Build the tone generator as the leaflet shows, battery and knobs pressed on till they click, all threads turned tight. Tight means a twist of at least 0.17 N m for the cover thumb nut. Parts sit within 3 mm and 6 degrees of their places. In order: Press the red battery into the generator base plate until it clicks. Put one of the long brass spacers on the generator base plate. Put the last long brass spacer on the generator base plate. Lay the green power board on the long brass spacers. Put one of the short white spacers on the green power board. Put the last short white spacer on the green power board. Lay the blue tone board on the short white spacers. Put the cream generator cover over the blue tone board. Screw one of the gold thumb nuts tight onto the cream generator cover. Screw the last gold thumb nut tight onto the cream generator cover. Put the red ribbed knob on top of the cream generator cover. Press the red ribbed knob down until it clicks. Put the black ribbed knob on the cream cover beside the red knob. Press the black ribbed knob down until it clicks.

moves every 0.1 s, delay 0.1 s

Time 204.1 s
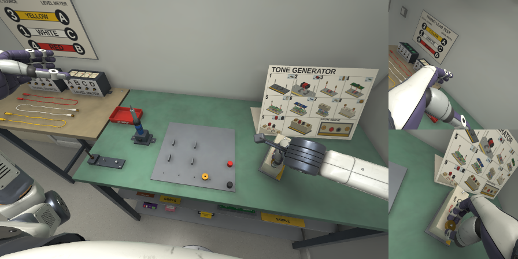C550 R570630324499600500558500581016t515530624i523561625m506562625r490543556l478542551e628578260 L414550346567533566568506427096t515512623i521394624m504394625r487393622l472396602e398618278

Rt500521493m500490496
hold
hold
R501499501t500515495i499494498m500493497
R501498501t500505499i500498499m500498499
Rt500499500i500501500m500501500
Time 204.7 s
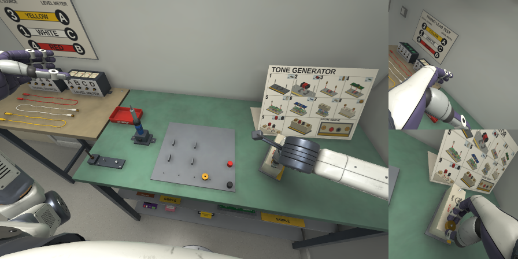C550 R570630324500600500562500578016t514530624i523561625m506562625r490543556l478542551e627579262 L414550346567533566568506427096t515512623i521394624m504394625r487393622l472396602e398618278

R501498501500498500500t500497500i500504500m500503500
R501499500500490500500t500496499i500506500m500506500r500500501
R500500500499479500500t500494499i500508500m500508500r500499502l500500503
R500501499499465500500t501496500r500498506l500499504e517480472
R500501499500454500500r500499504l501498506
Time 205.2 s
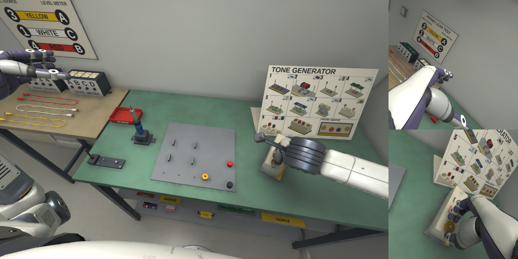C550 R571630325500600500550500587029t514524624i524568625m506568626r490542557l478542552e629577259 L414551346567533566568506427096t515512623i521394624m504394625r487393622l472396602e398618278

R500500499500449500500t500500501r500499506l500499503
R500500499500449501500t500501500m501500500r500499505e511475472
R500500500500454501500r500499503l500500502e508473484
R500500501500460501500r500500502e504476496
R500500501500464501500e502481502
